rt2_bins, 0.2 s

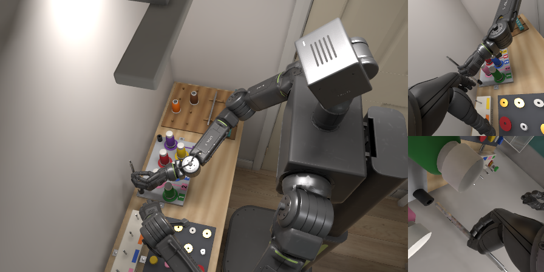R 582 45 159, 98 -18 -8, 18 98 -6, 7, tips 13 29 104, 18 49 105, 3 48 105, -10 46 102, -24 44 92. L 452 189 196, 0 0 -100, -57 82 0, 81, tips 13 10 103, 18 -89 104, 3 -89 105, -11 -90 102, -24 -88 86. Base. Camera 236 504 1201, 12 -54 -83, -98 -21 0

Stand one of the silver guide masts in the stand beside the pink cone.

0 128 128 128 129 129 128 255 127 127 128 128 127 128 128 128 128 128 128 128 128 128 128 128 128 128 128 128 128 0 128 128 128 128 128 128 128 128 128 128 128 128 128 128 128 128 128 128
